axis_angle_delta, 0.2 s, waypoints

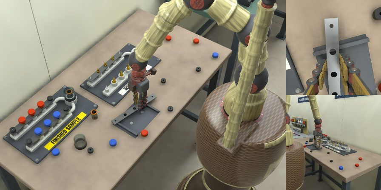R 431 211 913, 0 0 -100, -99 13 0, 27. Base. Camera -358 1042 2297, 44 -48 -76, -74 -67 0

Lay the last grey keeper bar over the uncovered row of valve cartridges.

position: 0.3 -0.1 1.6; gripper: 0.0
